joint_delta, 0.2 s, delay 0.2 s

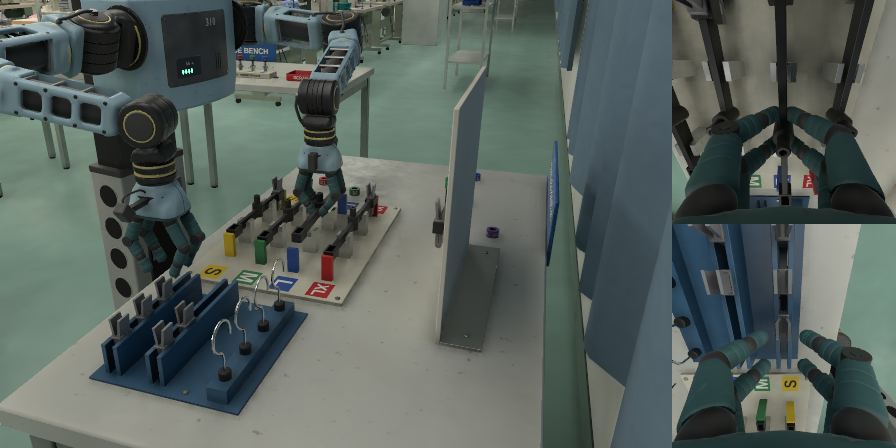R joints 70 90 -82 114 -95 78 14, 383 -418 103, 0 0 -100, -98 -18 0, 32, tips 19 -24 131, 19 24 131, -19 23 131, -19 -23 131. L joints 88 3 -105 79 -89 75 86, 448 -56 77, 0 0 -100, 98 18 0, 2, tips 19 8 130, 19 -10 130, -19 -9 130, -19 9 129. Torso joints 728. Base. Camera 1000 -1007 523, -44 80 -40, 88 48 0

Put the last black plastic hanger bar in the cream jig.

R497496498499497495503500t500500500i500500500m500500500r500500500 L500504499505499499497498t500485492i500524486m500523487r500478487 B500500500
